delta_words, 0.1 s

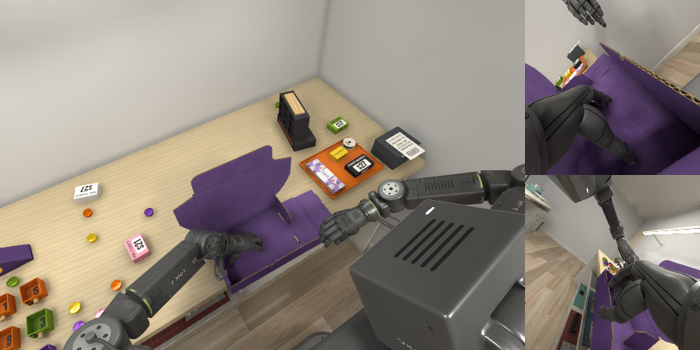R 176 762 361, -49 84 -22, -77 -54 -34, 35, tips 13 16 104, 18 63 105, 3 63 105, -10 64 102, -23 65 92. L -64 852 362, 2 100 3, -87 3 -49, 81, tips 13 11 103, 18 -89 104, 4 -89 105, -11 -90 102, -23 -88 86. Base. Camera 865, -1 79 62, 100 2 0

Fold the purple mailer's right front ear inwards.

R left 3 down 17 away 11 tipnear 2 ccw 1 tipleft 4t500501500l500500500 L left 1 down 15 near 2 tipnear 2 tipleft 2t500499501i500500500m500499503l500500500 B500500500
